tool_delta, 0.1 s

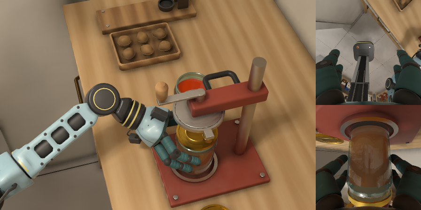R 77 867 577, 88 42 -22, 24 0 97, 84, tips 19 -49 131, 19 50 131, -19 55 131, -19 -48 131. L -348 608 833, 0 100 0, 87 0 -48, 112, tips 19 66 131, 19 -66 131, -19 -66 131, -19 66 131. Camera 954, 0 78 62, 100 0 0

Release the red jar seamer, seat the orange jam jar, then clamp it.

R502500488500500500522t500489500i500511500m500510500r500487500 L500500500500500500500
